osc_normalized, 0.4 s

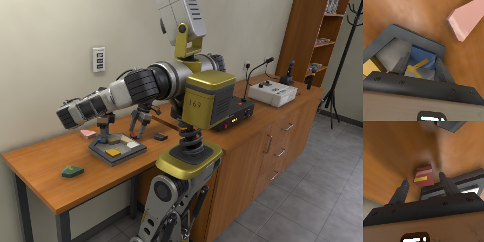R 375 -111 827, 9 30 -95, -96 28 0, 74. L 425 43 843, 0 1 -100, 61 -79 -1, 61. Base. Camera -509 835 1502, 50 -76 -41, -80 -58 11

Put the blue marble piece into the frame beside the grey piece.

[0.002, -0.001, -0.006, 0.000, 0.000, 0.000, 0.38, 0.000, 0.000, -0.007, 0.000, 0.000, 0.000, -0.39, 0.000, 0.000, 0.000]
